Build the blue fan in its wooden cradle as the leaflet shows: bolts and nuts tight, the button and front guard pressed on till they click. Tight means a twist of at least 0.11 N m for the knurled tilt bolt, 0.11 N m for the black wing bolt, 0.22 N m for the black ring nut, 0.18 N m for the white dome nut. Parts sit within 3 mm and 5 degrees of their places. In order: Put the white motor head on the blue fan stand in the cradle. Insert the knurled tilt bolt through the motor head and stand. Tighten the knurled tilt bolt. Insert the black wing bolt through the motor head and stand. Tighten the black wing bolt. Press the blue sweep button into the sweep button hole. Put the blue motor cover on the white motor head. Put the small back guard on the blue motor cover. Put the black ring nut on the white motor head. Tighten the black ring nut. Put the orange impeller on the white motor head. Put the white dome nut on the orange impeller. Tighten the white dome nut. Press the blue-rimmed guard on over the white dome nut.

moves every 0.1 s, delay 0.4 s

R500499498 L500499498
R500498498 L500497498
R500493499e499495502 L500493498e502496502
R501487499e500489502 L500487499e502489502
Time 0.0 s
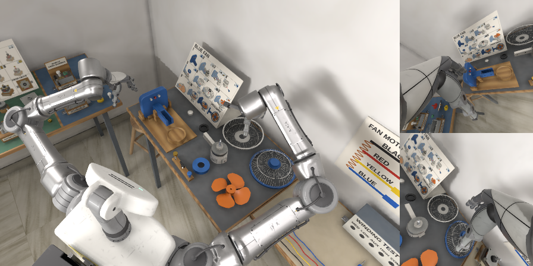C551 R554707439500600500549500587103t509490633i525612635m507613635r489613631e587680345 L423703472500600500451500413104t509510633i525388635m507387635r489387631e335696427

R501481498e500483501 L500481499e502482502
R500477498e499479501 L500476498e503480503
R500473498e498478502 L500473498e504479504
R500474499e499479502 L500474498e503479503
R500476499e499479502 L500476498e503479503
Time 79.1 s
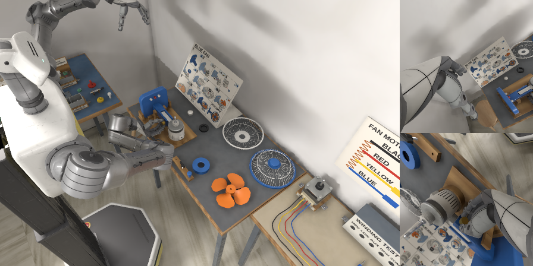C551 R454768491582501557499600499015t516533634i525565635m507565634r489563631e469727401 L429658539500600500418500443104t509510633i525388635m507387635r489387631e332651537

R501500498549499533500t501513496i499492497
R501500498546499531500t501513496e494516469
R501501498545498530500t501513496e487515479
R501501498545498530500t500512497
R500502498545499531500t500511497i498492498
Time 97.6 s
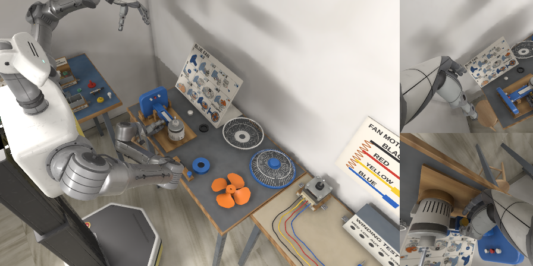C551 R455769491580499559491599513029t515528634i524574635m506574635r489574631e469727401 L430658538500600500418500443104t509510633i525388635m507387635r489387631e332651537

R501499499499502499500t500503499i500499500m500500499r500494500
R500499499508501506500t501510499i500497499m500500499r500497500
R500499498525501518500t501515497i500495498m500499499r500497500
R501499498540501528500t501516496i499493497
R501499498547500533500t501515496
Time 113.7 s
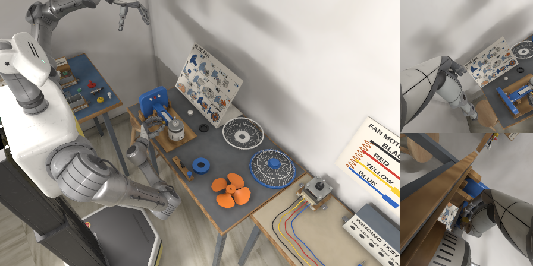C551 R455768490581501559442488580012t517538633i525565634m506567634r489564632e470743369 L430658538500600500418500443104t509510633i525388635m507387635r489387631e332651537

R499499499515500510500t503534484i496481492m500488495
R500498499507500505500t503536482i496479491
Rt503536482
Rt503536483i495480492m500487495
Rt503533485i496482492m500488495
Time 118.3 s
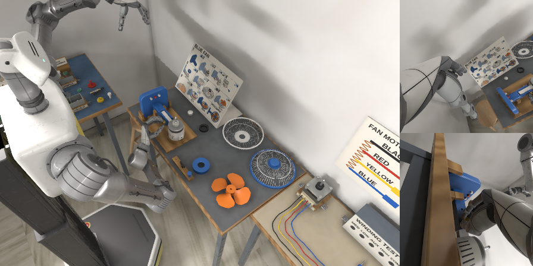C551 R454769491580500560450445567008t517540633i525559633m506570636r489560632e465743375 L430658539500600500418500443104t509510633i525388635m507387635r489387631e332651537

Rt501529486
R500499498t501530486
Rt501529486i498492497
R500498498t500520492i499495498m499486494
R501497497498501499500t500505499i500499500m500496499
R502496497492501495500t500499500i501500500m500501500
R502496497477501483500i500501500r500501500
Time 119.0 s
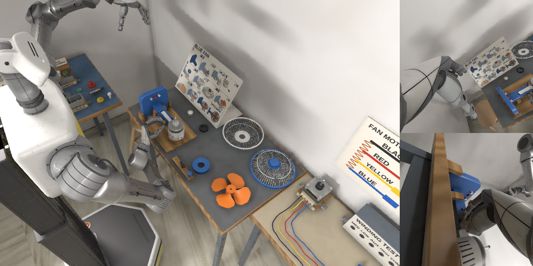C551 R454769491580500560450445567008t517540633i524559633m507570636r489560632e465743375 L430658538500600500418500443104t509510633i525388635m507387635r489387631e332651537

R502497498464501473500t500500499r500502500e514498482
R501497498458500469500t500500499i499501499m500501499e518492493
R500497499457499470500t500498499i499502499m500504500r500504500e522484512
R499497500456500469500t499492500i499507500m500507500r500510500e518481525
R499499499454500467500t498491501i499509501m500505500r500511500
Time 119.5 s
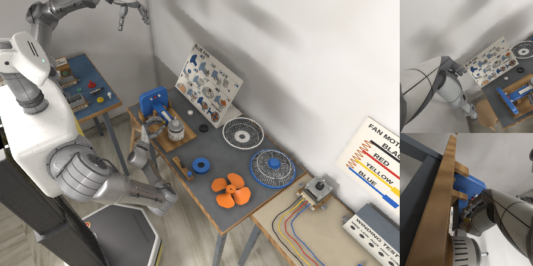C551 R455768491581500558444478580013t516537634i525562634m507571636r489561632e468743370 L429658538500600500418500443104t509510633i525388635m507387635r489387631e332651537

R498500499452500467500t499492501i499510501m500504500r500509500e501481543
R498500499452500467500t500497501i500505501
R498499499452501467500i501500500m500500499
R499499498453502467500t500503500i501500500m500498500r500498500
R498499498453502467500t501506500i500497500m500495500r500494500
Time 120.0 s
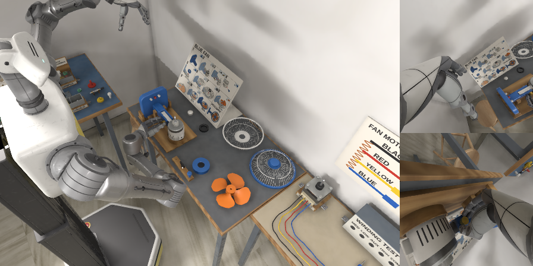C551 R455768491581500558458569559031t515527634i524573635m507577636r489572632e475734382 L430658538500600500418500443104t509510633i525388635m507387635r489387631e332651537

R499498499454502468500t501509500i500494500m500492500r500491500
R499497499468502478500t502511500i500490500m500489500r500494500
R499498499485502490500t500499500i500489500m500489500r500494500
Rt500503499i500501500m500502500r500501500
R500499498504501503500t501508497i499502499m500504499
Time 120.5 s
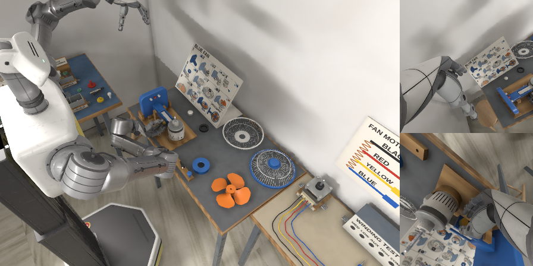C551 R455768491581500559513598483025t515530635i525572635m507572635r489568632e464725407 L430658538500600500418500443104t509510633i525388635m507387635r489387631e332651537

R500499498520501514500t501510497
R500500499536501526500t501511497i499497499m500498499r500499500
R501500498546500533500t501510498r500497500
R502499497549500534500t501510498e532517451
R502499497549500534500t501510498
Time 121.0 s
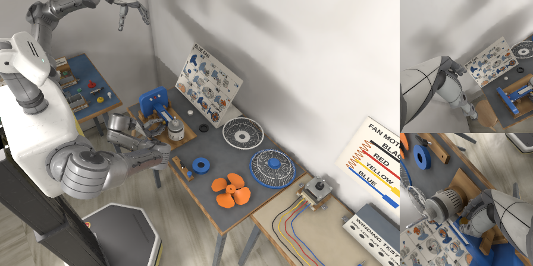C551 R454768491582500558514597480018t516534634i524568635m507569635r489567632e463725408 L430658538500600500418500443104t509510633i525388635m507387635r489387631e332651537

R501500498549499534500t501509497
R500500499549499534500t501508498e504521450
R499500498549499533500t500508498m500498499e497518458
R499500498547498532500t500507498
R499501498545497530500t500507498i500496499e486514481
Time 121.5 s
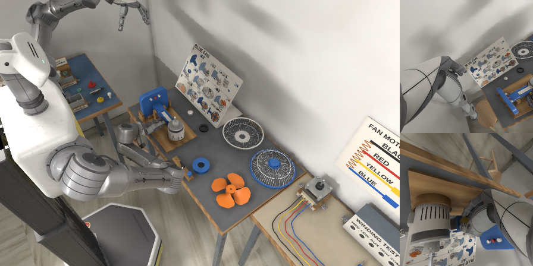C551 R455768491582501557459571557015t516535634i524567635m507568635r489564632e475735384 L430658538500600500418500443104t509510633i525388635m507387635r489387631e332651537

R499502498546498530500
R499502498547499532500
R498500499535498524500
R497499499517498510500
hold
